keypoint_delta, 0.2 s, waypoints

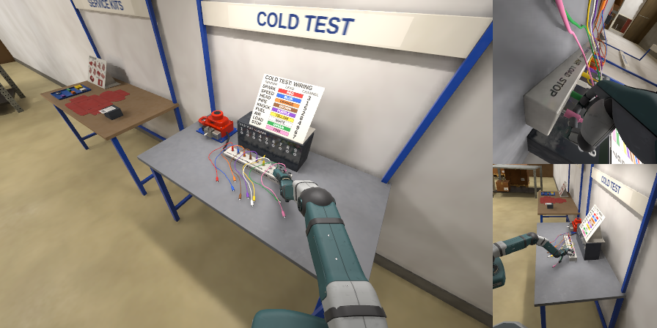R 226 795 798, 58 32 74, -78 -2 62, 2, tips 17 34 106, 19 56 108, 7 45 63. Base. Head 15 43. Camera 864, 0 68 73, 100 0 0

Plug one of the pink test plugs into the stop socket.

R501503501496500503503500497t503517491i504484489m500500500 B500500500
